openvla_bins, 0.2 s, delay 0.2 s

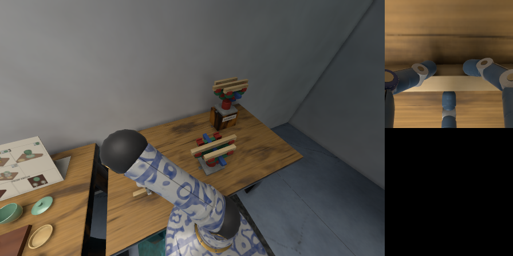R -251 342 751, 1 71 71, 99 7 -9, 38, tips 0 -25 147, 24 14 147, -24 14 147. Base. Head -24 45. Camera 802, 0 -71 -70

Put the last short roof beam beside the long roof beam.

128 128 128 128 128 128 27 128 129 126 126 127 127 131 126 126 128 128 128 128 128
